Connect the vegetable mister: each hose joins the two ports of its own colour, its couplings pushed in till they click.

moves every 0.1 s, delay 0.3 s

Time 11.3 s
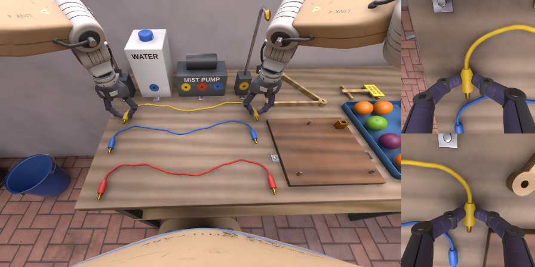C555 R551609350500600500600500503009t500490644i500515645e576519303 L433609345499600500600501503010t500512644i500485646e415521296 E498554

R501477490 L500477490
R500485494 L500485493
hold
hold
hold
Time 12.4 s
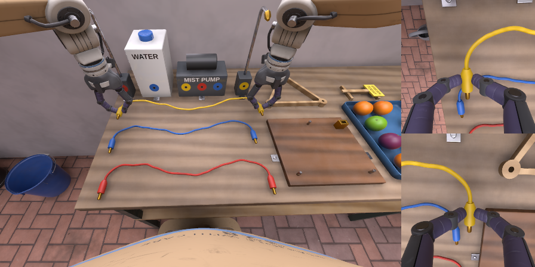C555 R551599347500600499600500503009t500490644i500515645e579513301 L434599342499600500600501503010t500512644i500485646e412514294 E498554

R500516499497500499500
R500509498
R500503498
R501500498
hold
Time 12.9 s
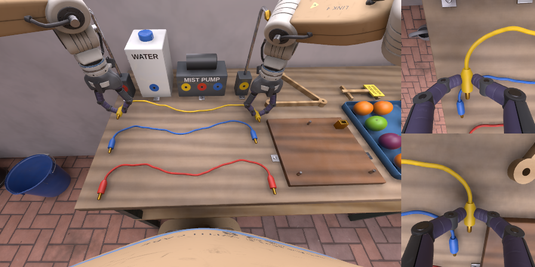C555 R551608347501600493600500504009t500490644i500515645e574519303 L434599342499600500600501503010t500512644i500485646e412514294 E498554

hold
Rt500527483i500457471
Rt500510495i500483493
Rt500499500i500501500
Rt500497500i500503500
Rt500496500i500504500
Rt500491501i500506500
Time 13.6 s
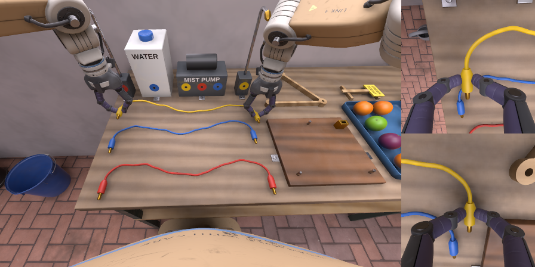C555 R551609347501600494600500504011t500489644i500516646e574519304 L434599342499600500600501503010t500512644i500485646e412514294 E498554

Rt500491501i500504500
Rt500494501i500502501
hold
Ri500500501
hold
